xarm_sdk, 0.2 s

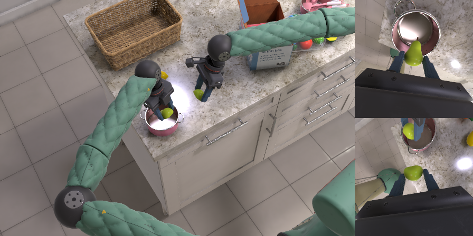R 726 35 170, -1 37 -93, 98 -17 -8, 48. L 760 166 109, -22 -12 -97, 32 -95 5, 48. Camera -45 522 1500, 47 -23 -85, -51 -86 -5
right.set_servo_cartesian([725.6, 34.6, 169.5, -175.2, -21.0, 78.4])
right.set_gripper_position(367)
left.set_servo_cartesian([759.9, 166.5, 108.7, 177.1, 14.2, 17.8])
left.set_gripper_position(373)

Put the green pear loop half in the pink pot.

right.set_servo_cartesian([725.9, 34.8, 169.2, -175.2, -21.0, 78.4])
right.set_gripper_position(336)
left.set_servo_cartesian([759.6, 166.4, 101.5, 177.1, 14.2, 17.8])
left.set_gripper_position(341)
